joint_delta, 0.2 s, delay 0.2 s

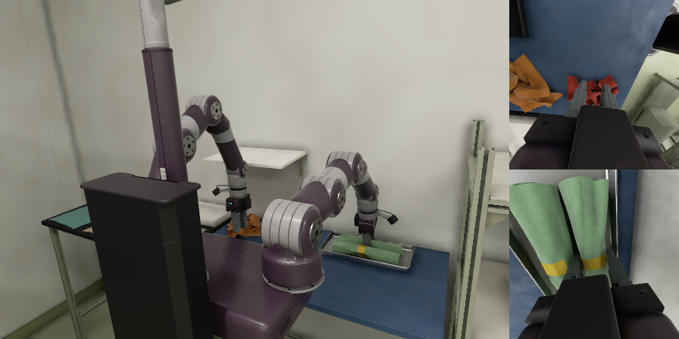R joints 3 85 -17 62 1 36 -96, 666 -214 855, 25 0 -97, 97 4 25, 46. L joints 2 32 18 103 -1 30 -91, 434 203 939, -6 0 -100, -100 -1 6, 29. Torso joints 754. Base. Camera -503 -461 1480, 82 51 -27, 51 -86 -6

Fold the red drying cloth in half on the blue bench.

R500470501531500498501500 B500500500
